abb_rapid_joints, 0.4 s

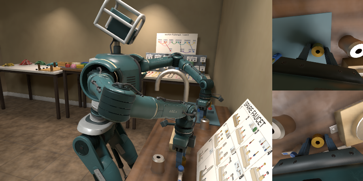R joints 95 57 -110 116 85 -74 -111, 401 -245 12, 0 0 -100, 17 98 0, 48. L joints 104 39 -122 93 100 -67 31, 496 217 20, 1 0 -100, -31 -95 0, 48. Torso joints 358. Base. Camera 413 -899 458, -28 92 -26, 95 30 3
T_ROB_R: MoveAbsJ [95.0,57.3,-110.3,115.6,85.2,-74.4,-111.4], vmax, fine, tool0;
T_ROB_R: g_MoveTo 47.8;
T_ROB_L: MoveAbsJ [103.7,39.1,-121.8,92.8,100.0,-66.8,30.8], vmax, fine, tool0;
T_ROB_L: g_MoveTo 47.8;
Set_torso [358.3];
Set_base [0.0,0.0,0.0];

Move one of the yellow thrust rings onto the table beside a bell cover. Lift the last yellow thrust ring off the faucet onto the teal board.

T_ROB_R: MoveAbsJ [98.1,57.7,-109.8,116.6,87.9,-76.5,-107.5], vmax, fine, tool0;
T_ROB_R: g_MoveTo 48.0;
T_ROB_L: MoveAbsJ [106.0,39.9,-120.4,94.1,100.9,-69.2,27.6], vmax, fine, tool0;
T_ROB_L: g_MoveTo 37.8;
Set_torso [359.7];
